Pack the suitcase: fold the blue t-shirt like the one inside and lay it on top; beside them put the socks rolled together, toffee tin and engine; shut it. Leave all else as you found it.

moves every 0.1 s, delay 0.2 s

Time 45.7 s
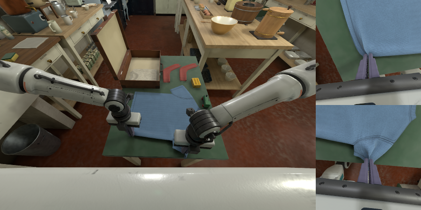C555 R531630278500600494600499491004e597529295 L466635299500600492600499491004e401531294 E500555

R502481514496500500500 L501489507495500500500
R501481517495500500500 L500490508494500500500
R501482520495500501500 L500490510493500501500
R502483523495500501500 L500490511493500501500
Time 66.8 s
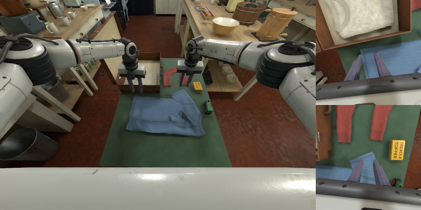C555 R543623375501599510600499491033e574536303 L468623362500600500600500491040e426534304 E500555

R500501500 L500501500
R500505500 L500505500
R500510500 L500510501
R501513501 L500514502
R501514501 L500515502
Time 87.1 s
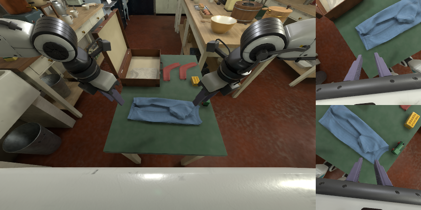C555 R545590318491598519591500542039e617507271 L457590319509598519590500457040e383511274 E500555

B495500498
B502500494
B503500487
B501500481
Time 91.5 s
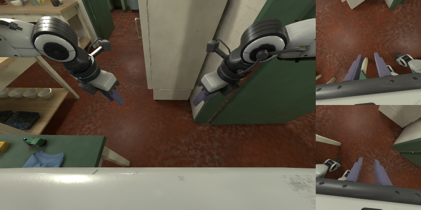C554 R545590318491598519591500542039e617507276 L457590319509598519590500457040e383511279 E500555

R500501501 B556500500
B561500501
B563500501
B563500500
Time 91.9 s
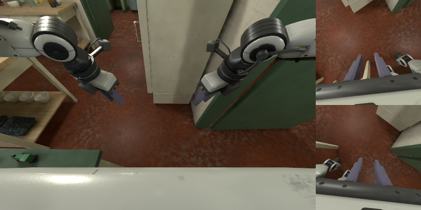C555 R545590318491598519591500542039e617507278 L457590319509598519590500457040e383511280 E500555

B562500500
B558500501
B551500501
B543500500
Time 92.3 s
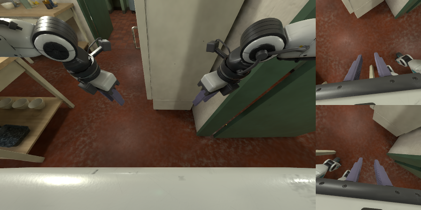C555 R545590318491598519591500542039e617507277 L457590318509598518590500457040e383511279 E500555

B533500500
B522500500
B511500500
hold
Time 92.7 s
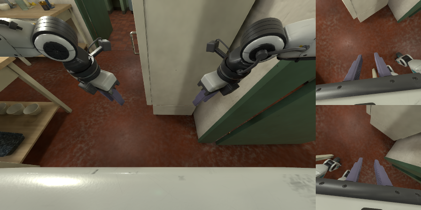C555 R545590318491598519591500542039e617507273 L457590318509598518590500457040e383511275 E500555

hold
hold
hold
hold
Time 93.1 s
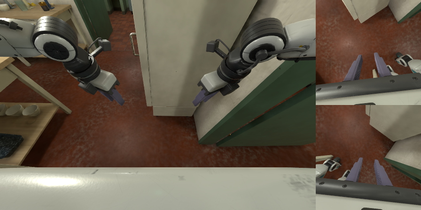C555 R545590318491598519591500542039e617507274 L457590319509598518590500457040e383511276 E500555

hold
hold
Re496491499
Re492479497
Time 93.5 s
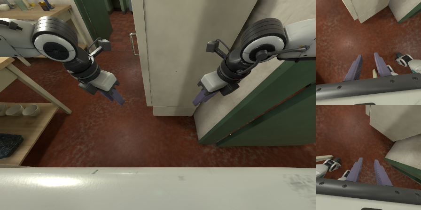C555 R545590318491598519591500542039e617507274 L457590319509598518590500457040e383511276 E500555

Re488473496
Re486471495
Re483470494
Re481471494
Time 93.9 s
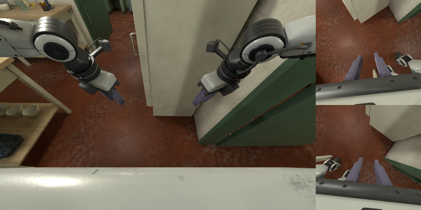C555 R545590318491598519591500542039e612497272 L457590319509598518590500457040e383511276 E500555

Re479472494
Re480476495
hold
hold
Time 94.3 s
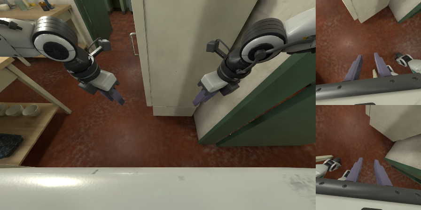C555 R545590318491598519591500542039e604484269 L457590319509598518590500457040e384511276 E500555

hold
B503500500
B514500500
B526500500
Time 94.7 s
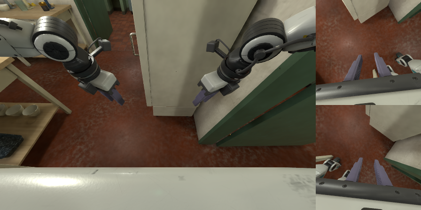C555 R545590318491598519591500542039e603484269 L457590319509598519590500457040e384511276 E500555

B530500500
B522500500
B508500501
B502500505
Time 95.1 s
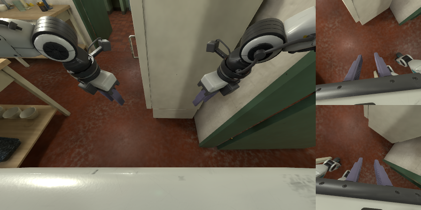C555 R545590318491598518591500542039e603484268 L457590318509598518590500457040e383510275 E500555

B504500512
B509500520
B513500527
L499500500 B517501533
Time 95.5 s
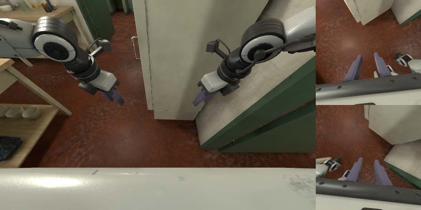C555 R545590318491598519591500542039e603484269 L457590319509598519590500457040e383511276 E500555

B520501539
R499500501 B523501545
B526501551
B529501556
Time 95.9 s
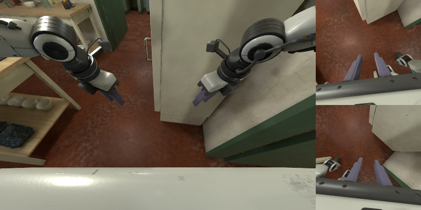C555 R545590318491598519591500542039e603484269 L457590319509598519590500457040e383511276 E500555

R499500500 B531502561
L499501500 B533502566
B535502570
B537502573
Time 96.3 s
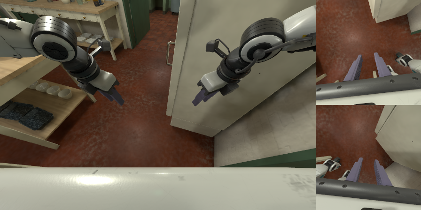C555 R545590318491598519591500542039e604484265 L457590318509598519590500457040e385511277 E500555

B538503576
B540503579
R499500500 B541503581
B541503582
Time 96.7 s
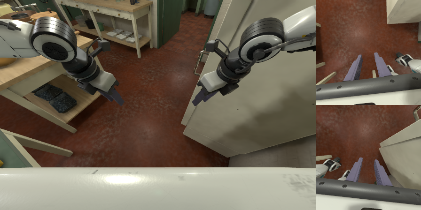C555 R545590318492598519591500542039e604484264 L457590318509598519590500457040e385511277 E500555

B541503582
B541503582
B541504582
B541504581
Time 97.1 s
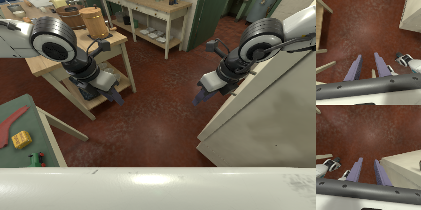C555 R544590318491598519591500542039e604484264 L457590318509598519590500457040e385511277 E500555

B540503579
B539502577
B537502575
B536502571
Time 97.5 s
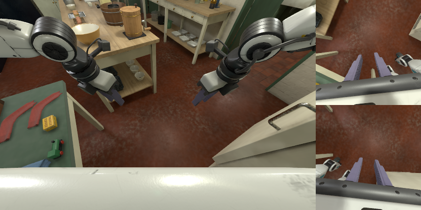C555 R544590318492598519591500542039e603484270 L457590318509598518590500457040e383511275 E500555

B534502567
B531502563
B529502558
L500499499 B527502552
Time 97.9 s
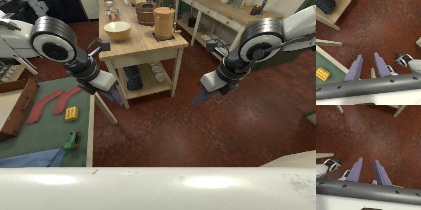C555 R544590318492598519591500542039e603484269 L457590318509598518590500457040e383511275 E500555

B524501547
B521501542
R501500499 B517500535
L501500500 B514500528
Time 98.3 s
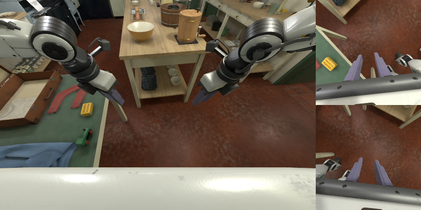C555 R544590318492598519591500542039e603484269 L457590318509598518590500457040e383511275 E500555

L501500500 B511500522
B508500516
R501499500 L500500500 B504500508
R501499499 B504500502
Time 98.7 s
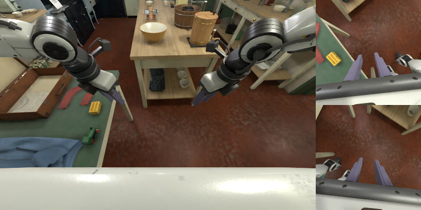C555 R545590318492598519591500542039e603484269 L457590318509598518590500457040e383511276 E500555

B513500500
B528500500
B542500500
B552500500
